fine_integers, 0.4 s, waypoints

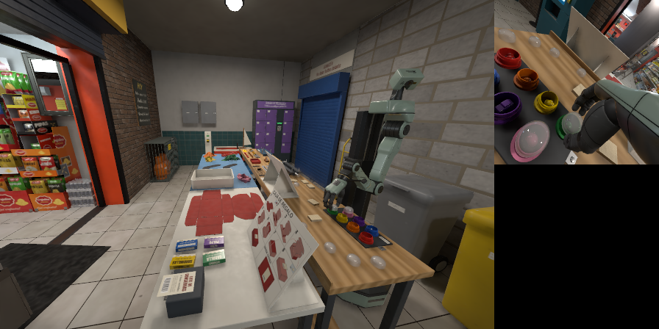R 240 -472 53, 0 0 -100, 29 -96 0, 53, tips 20 20 149, 31 92 150, 8 92 150, -13 48 79. Base. Camera 1046 -1124 565, -95 14 -28, 14 99 2
24014,-47246,5262,-31052,-4640,-23,5254,1960,2029,14874,3080,9177,14980,802,9209,14972,-1345,4808,7932,0,0,0

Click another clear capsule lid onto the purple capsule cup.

18802,-47633,7368,-31345,-2254,-29,5792,1959,1848,14874,3078,9490,14980,800,9517,14970,-1347,4811,7875,13,2,-4
